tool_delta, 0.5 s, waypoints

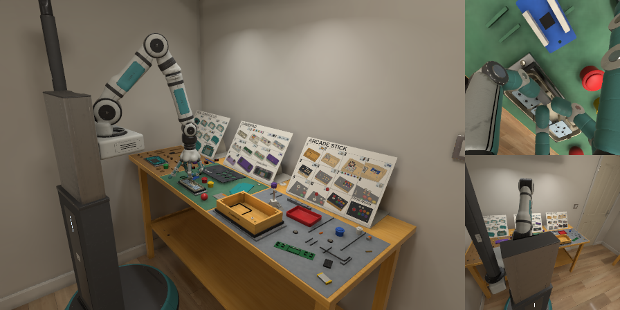R -215 568 1364, -1 100 0, 63 1 -77, 21, tips 0 -19 133, 106 -35 135, 11 15 133, -11 15 133, -103 -34 138. Base. Camera 1465, 0 31 95, 100 -1 0

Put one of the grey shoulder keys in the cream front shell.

R500504510499500500485t500502499i500500500m499498498r501499499l496499497 B500500500
